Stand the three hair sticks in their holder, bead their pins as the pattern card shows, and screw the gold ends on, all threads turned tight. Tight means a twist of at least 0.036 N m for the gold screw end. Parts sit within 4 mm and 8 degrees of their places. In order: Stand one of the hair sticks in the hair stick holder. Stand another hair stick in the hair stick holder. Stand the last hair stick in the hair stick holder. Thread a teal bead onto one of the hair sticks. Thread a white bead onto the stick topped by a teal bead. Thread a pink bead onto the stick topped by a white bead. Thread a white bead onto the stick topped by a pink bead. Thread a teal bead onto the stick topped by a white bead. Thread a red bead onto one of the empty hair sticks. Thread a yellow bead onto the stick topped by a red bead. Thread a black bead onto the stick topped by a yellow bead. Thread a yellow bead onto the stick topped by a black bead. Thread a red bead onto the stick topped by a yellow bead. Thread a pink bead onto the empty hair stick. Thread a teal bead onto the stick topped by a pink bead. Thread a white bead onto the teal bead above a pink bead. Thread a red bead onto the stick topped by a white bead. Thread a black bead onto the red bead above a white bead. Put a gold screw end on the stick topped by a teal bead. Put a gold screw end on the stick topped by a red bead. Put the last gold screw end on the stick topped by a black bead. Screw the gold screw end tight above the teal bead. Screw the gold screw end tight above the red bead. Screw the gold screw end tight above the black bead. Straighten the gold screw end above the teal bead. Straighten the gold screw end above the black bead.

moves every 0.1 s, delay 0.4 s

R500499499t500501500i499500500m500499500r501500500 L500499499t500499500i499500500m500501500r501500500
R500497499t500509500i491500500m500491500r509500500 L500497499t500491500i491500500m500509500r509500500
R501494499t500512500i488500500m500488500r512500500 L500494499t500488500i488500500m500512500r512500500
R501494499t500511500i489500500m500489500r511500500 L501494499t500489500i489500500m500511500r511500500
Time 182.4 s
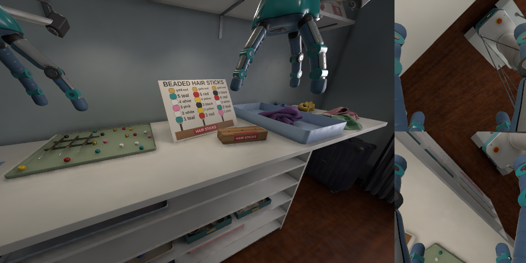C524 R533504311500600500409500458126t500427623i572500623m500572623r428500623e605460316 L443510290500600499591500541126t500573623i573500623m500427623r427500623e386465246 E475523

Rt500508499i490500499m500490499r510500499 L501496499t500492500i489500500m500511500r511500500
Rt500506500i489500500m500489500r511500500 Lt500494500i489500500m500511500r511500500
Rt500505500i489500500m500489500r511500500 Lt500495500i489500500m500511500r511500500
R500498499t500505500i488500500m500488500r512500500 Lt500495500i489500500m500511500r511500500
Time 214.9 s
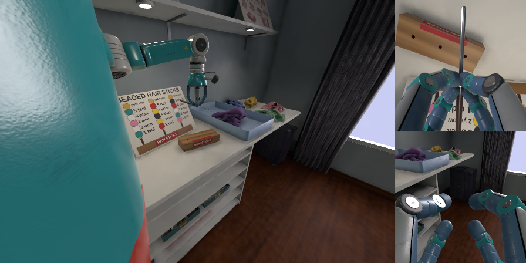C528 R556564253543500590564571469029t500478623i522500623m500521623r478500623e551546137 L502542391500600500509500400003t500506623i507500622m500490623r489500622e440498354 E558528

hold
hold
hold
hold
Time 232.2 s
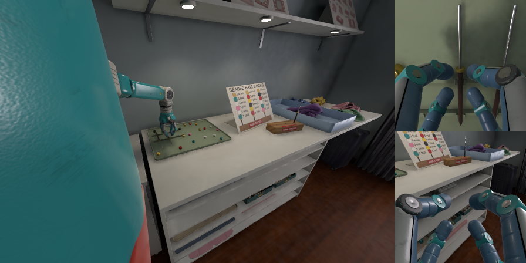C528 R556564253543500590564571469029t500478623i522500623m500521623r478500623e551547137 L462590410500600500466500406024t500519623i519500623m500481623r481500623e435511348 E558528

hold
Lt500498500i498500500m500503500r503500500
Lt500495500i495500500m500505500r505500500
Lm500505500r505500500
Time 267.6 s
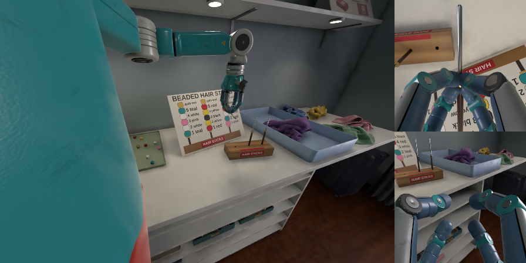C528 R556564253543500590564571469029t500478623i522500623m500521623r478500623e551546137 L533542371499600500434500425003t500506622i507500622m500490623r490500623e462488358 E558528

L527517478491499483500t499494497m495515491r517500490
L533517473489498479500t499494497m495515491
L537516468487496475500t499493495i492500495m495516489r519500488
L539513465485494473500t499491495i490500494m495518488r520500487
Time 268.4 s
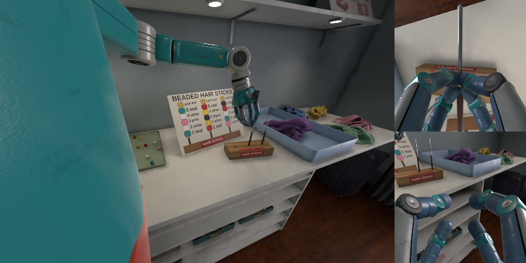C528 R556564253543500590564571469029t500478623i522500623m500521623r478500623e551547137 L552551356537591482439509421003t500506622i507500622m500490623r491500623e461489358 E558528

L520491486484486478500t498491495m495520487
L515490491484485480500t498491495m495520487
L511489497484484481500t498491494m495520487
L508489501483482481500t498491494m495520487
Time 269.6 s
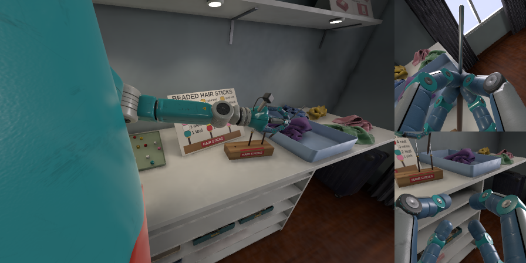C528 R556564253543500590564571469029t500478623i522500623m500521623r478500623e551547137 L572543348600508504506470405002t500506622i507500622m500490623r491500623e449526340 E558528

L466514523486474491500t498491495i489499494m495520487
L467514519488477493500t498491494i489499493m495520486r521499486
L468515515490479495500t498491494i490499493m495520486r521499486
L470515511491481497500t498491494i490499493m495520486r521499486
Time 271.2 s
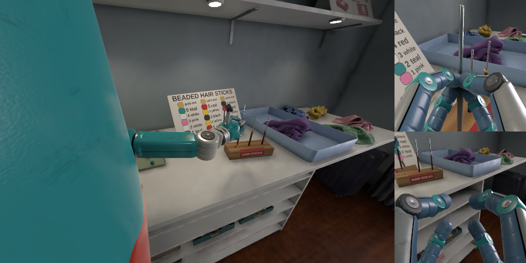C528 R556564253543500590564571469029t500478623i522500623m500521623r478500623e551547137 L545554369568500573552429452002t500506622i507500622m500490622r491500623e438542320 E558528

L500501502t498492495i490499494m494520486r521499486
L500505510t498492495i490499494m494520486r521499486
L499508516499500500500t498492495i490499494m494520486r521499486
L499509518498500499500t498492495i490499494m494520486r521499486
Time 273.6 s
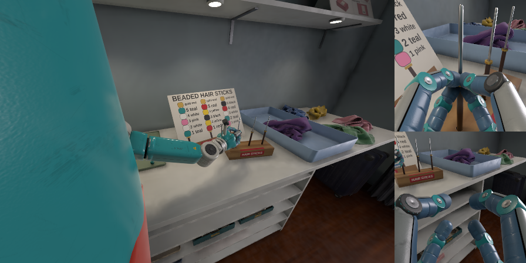C528 R556564253543500590564571469029t500478623i522500623m500521623r478500623e551547137 L546572378569501573551428453003t500506622i507500622m500490622r491500623e446542321 E558528

Lt499495497i494499497m497511493r512499493
Lt500499499i499500499m499502499r502500499
Lt500502500i502500500m500499500r499500500
Lt500503500i503500500m500497500r498500500
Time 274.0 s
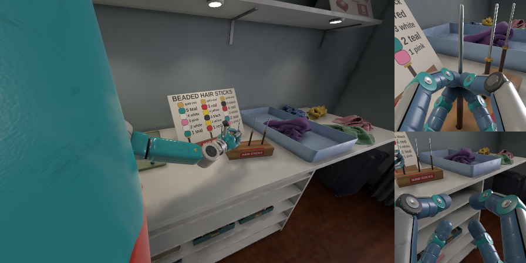C528 R556564253543500590564571469029t500478623i522500623m500521623r478500623e551547137 L546572379569500573551428453003t500506622i507500622m500490622r491500623e447542321 E558528

Lt500504500i504500500m500496500r496500500
Lt500507500i507500500m500493500r493500500
Lt500509500i509500500m500491500r492500500
Lt500508501i507500501m500495501
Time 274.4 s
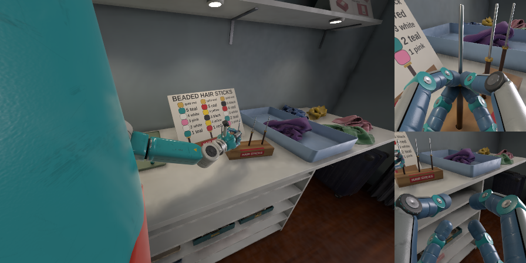C528 R556564253543500590564571469029t500478623i522500623m500521623r478500623e551547137 L546572379569500573551428453005t500508622i509500622m500489623r489500623e447542321 E558528

Li505500501
hold
L496498497
L489496488
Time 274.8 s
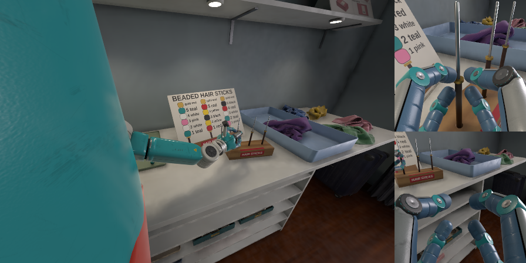C528 R556564253543500590564571469029t500478623i522500623m500521623r478500623e551547137 L546573379569501573551428453021t500516622i516500622m500482622r483500623e446542321 E558528

L481491480
L477482476
L476476475
L479476476
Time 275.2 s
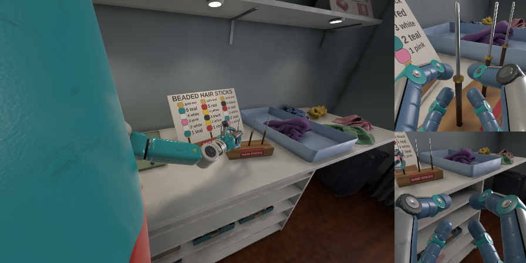C528 R556564253543500590564571469029t500478623i522500623m500521623r478500623e551547137 L545573378569501573551428453025t500519623i519500623m500481623r481500623e446543320 E558528

L483480482
L492489491
hold
hold
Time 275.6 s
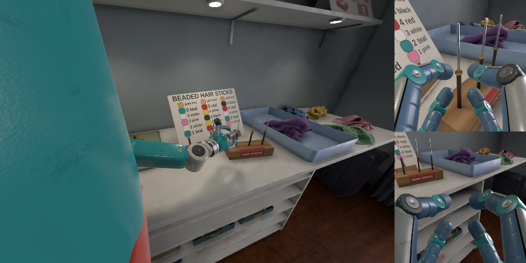C528 R556564253543500590564571469029t500478623i522500623m500521623r478500623e551547137 L535565367568501573551428453025t500519623i519500623m500481623r480500623e433543316 E558528

L500499500
hold
L499498500500501500500
L499497502498502499500
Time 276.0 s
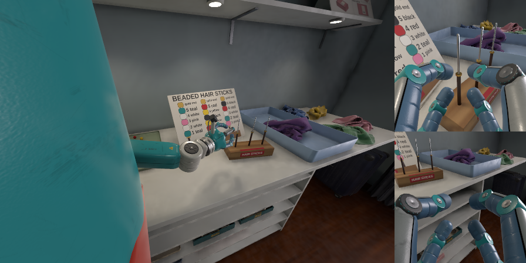C528 R556564253543500590564571469029t500478623i522500623m500521623r478500623e551547137 L532561364568501573551428453025t500519623i519500623m500481623r480500623e427542313 E558528

L497496505497504497500e494498501
L496495506496506495500e492497501
L495493507494507494500e490494502
L493492508492509494500e488492504
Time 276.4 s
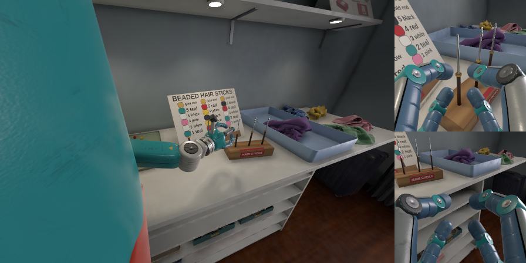C528 R556564253543500590564571469029t500478623i522500623m500521623r478500623e551547137 L532561364569501572550428453025t500519623i519500623m500481623r480500623e427542314 E558528

L492491509490510494500e485490504
L490490509488511495500e484489505
L488489509486512496500e482487505
L485490507484513497500e481485506
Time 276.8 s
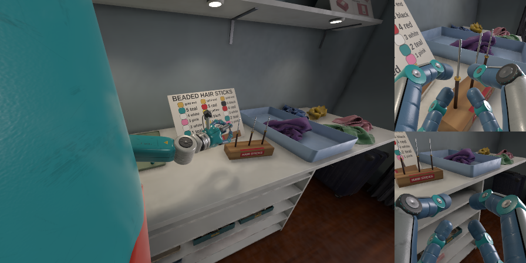C528 R556564253543500590564571469029t500478623i522500623m500521623r478500623e551547137 L531559367575501566541421454025t500519623i519500623m500481623r480500623e424540315 E558528

L482490506482513499500
L479491505479513502500e480482505
L476492503477512505500e480479507
L473492502476510509500e480478507
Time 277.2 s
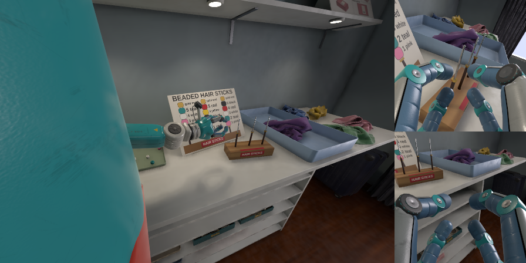C528 R556564253543500590564571469029t500478623i522500623m500521623r478500623e551547137 L526556370586506551528411465025t500519623i519500623m500481623r480500623e417535317 E558528

L469494501475507512500e481478506
L465494500474504515500e482476506
L461494500474501518500e483475506
L458493500475498521500e485474506
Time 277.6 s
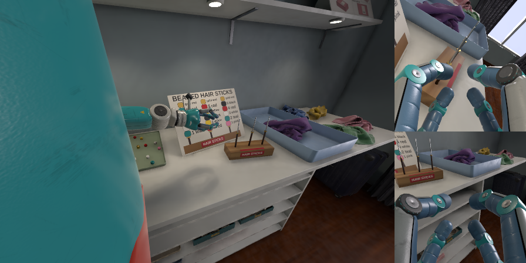C528 R556564253543500590564571469029t500478623i522500623m500521623r478500623e551547137 L517553372592523530528404490025t500519623i519500623m500481623r480500623e408527319 E558528

L456492499476494523500e487474506
L454490500478491524500e488474506
L453488500481488525500e490475506
L453485500483485525500e491475506
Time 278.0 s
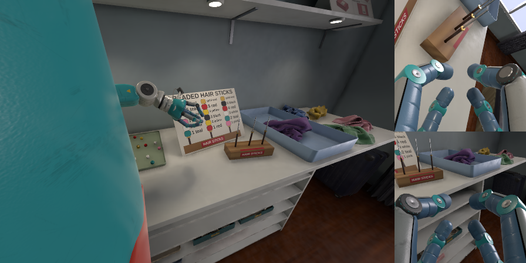C528 R556564253543500590564571469029t500478623i522500623m500521623r478500623e551546137 L501551372584553512550416523025t500519623i519500623m500481623r480500623e400516322 E558528

L455483500486483525500e493476506
L457481500489482524500e495479505
L460479500491482522500e497478506
L464479500493483521500e497481505
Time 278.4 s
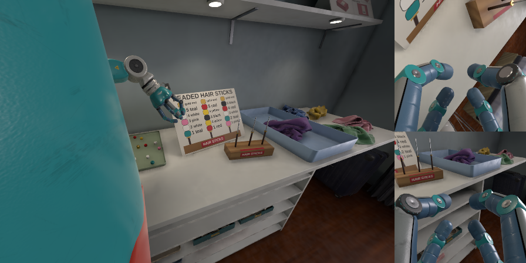C528 R556564253543500590564571469029t500478623i522500623m500521623r478500623e551547137 L480548372559581502568450553025t500519623i519500623m500481623r480500623e395505324 E558528

L469480500496484519500e499484505
L474481500498486516500e498486503
L478483499499488513500e499488503
L483486499499490510500e499491502
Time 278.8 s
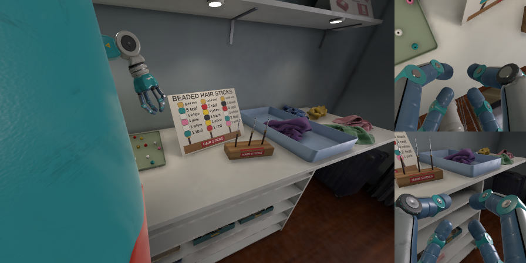C528 R556564253543500590564571469029t500478623i522500623m500521623r478500623e551547137 L461540372528596499562483576025t500519623i519500623m500481623r480500623e392496326 E558528

L488489499500492508500e500493502
L493493500500496505500
L497497500
hold
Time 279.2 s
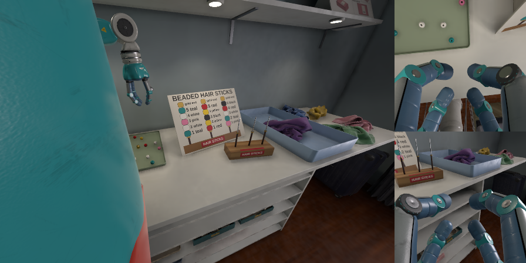C528 R556564253543500590564571469029t500478623i522500623m500521623r478500623e551546137 L450532372506600500548497588025t500519623i519500623m500481623r480500623e391489328 E558528

L500499499500500500500
hold
L500500500t500499500i499500500m500501499r501500500
L501511498t500497499i496500499m500505498r504500499
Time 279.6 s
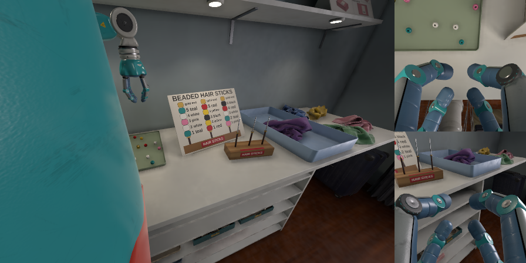C528 R556564253543500590564571469029t500478623i522500623m500521623r478500623e551547137 L447530372500600500543500590025t500519623i519500623m500481623r480500623e391487328 E558528

L502525496t500499500i499500500m500501500r501500500
L502537494
L502543493i501500501
L503545493
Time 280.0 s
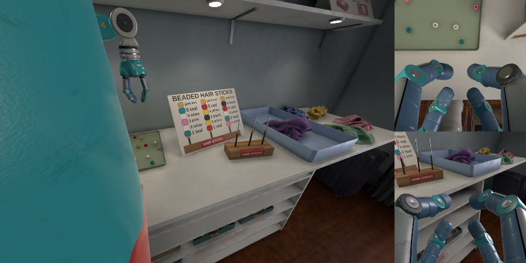C528 R556564253543500590564571469029t500478623i522500623m500521623r478500623e551547137 L447531372500600500543500590024t500519623i519500623m500481623r481500623e391488328 E558528

L503545493
L503545493
L503546492500499500500
L503546492
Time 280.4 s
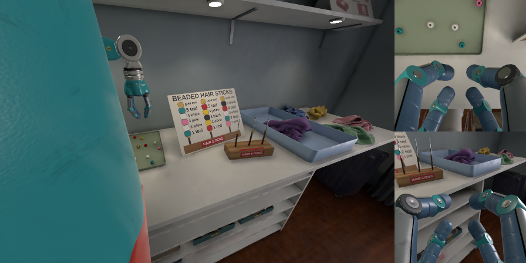C528 R556564253543500590564571469029t500478623i522500623m500521623r478500623e551547137 L448548369500600500543500590022t500518623i518500623m500482623r482500623e391492326 E558528

L503544493
L503541493
L502536494
L501523496
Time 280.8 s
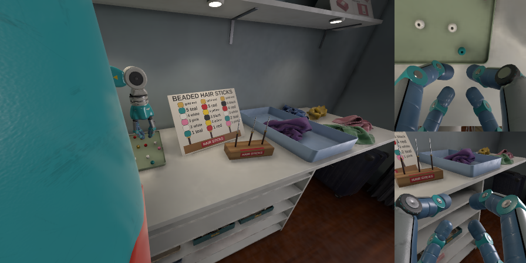C528 R556564253543500590564571469029t500478623i522500623m500521623r478500623e551547137 L450568366500600499542501591022t500518623i518500623m500482623r482500623e392500324 E558528

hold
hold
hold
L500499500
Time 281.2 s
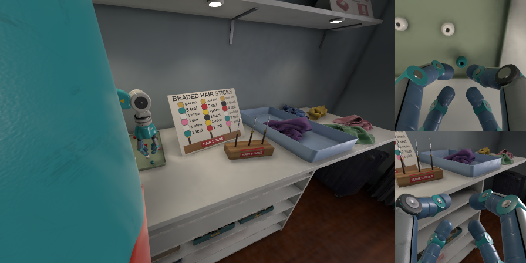C528 R556564253543500590564571469029t500478623i522500623m500521623r478500623e551547137 L451585363500600499542501591022t500518623i518500623m500482623r482500623e395509322 E558528

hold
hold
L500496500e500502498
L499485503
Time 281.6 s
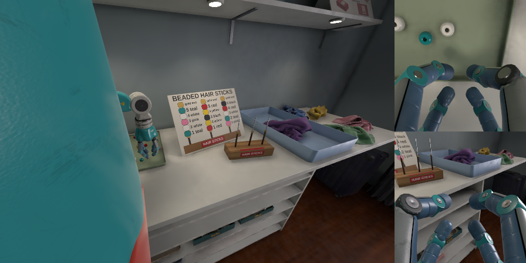C528 R556564253543500590564571469029t500478623i522500623m500521623r478500623e551547137 L451586363500600500542500591022t500518623i518500623m500482623r482500623e396510322 E558528

L498472506
L497461509
L496456509
L497454510
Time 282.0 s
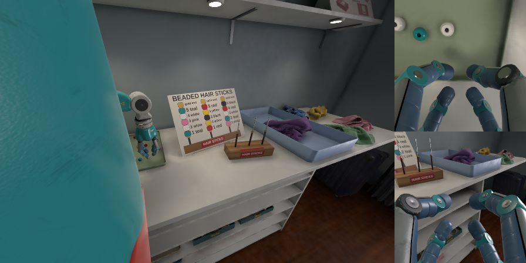C528 R556564253543500590564571469029t500478623i522500623m500521623r478500623e551547137 L451585363500600500542500591022t500518623i518500623m500482623r482500623e396511322 E558528

L497454510
L496454510500500500500
L496456510
L497459509
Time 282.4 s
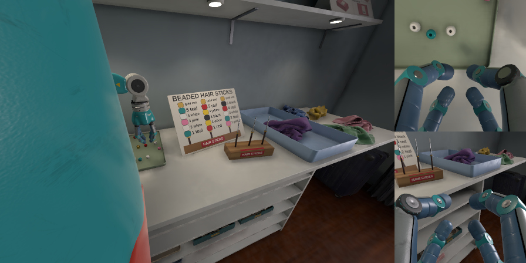C528 R556564253543500590564571469029t500478623i522500623m500521623r478500623e551547137 L450568367500600500542500591022t500518623i518500623m500482623r482500623e393503324 E558528

L498465508500501500500
L499480504
L499493501500500500500
hold
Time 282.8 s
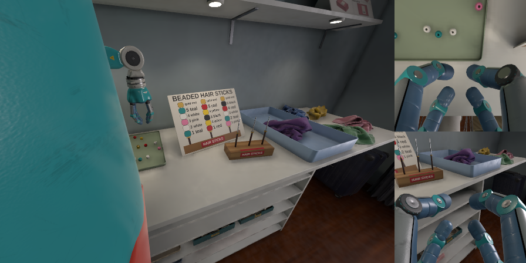C528 R556564253543500590564571469029t500478623i522500623m500521623r478500623e551547137 L448550371500600500542500591022t500518623i518500623m500482623r482500623e392494327 E558528

hold
hold
hold
hold
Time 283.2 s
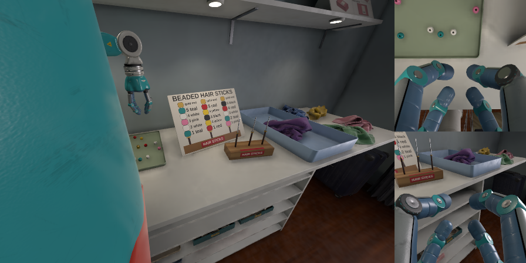C528 R556564253543500590564571469029t500478623i522500623m500521623r478500623e551547137 L448542373500600500543500590022t500518623i518500623m500482623r482500623e392490328 E558528

L500500500
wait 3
L496513499500501500500t500503500i503500500m500496500r497500500
L492528497500503500500
L488537495500505500500m500497500
L487540495500505500500
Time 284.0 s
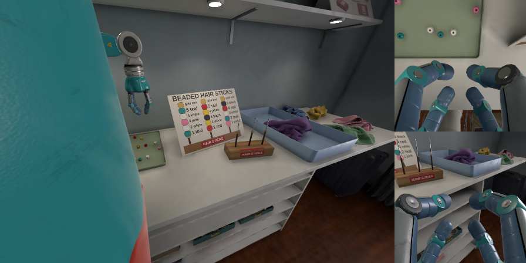C528 R556564253543500590564571469029t500478623i522500623m500521623r478500623e551547137 L448543373500600500543500590022t500518623i518500623m500482623r482500623e392490328 E558528

L487543495500505500500
L487544495500505500500e499520488
L487543495500505500500
L487542495500505500500
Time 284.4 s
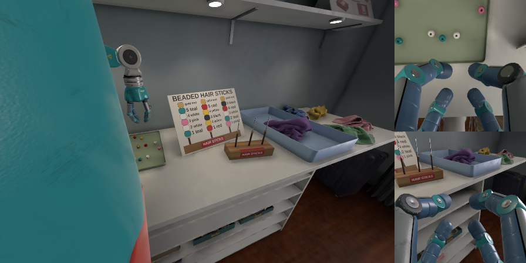C528 R556564253543500590564571469029t500478623i522500623m500521623r478500623e551547137 L445553372500600500546500589028t500521623i520500623m500479623r479500623e390494325 E558528

L488538496500505500500
L490533496500504500500
L495518497
L498505499
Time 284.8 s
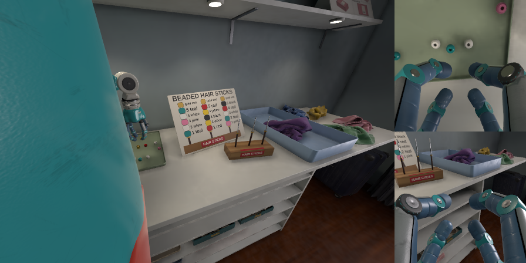C528 R556564253543500590564571469029t500478623i522500623m500521623r478500623e551547137 L439572370500600500553500585029t500521623i521500623m500479623r479500623e390502320 E558528

hold
hold
L500508502
L500518504
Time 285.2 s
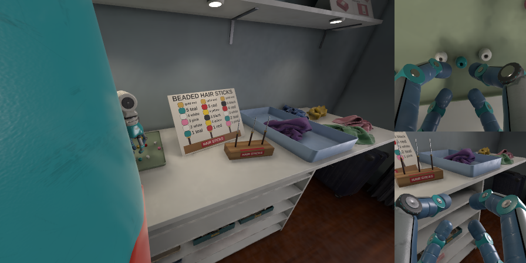C528 R556564253543500590564571469029t500478623i522500623m500521623r478500623e551547137 L436586368500600499557500582029t500521623i521500623m500479623r479500623e391507318 E558528

L500520504501500501500
L500517502
L500515500
L500513500
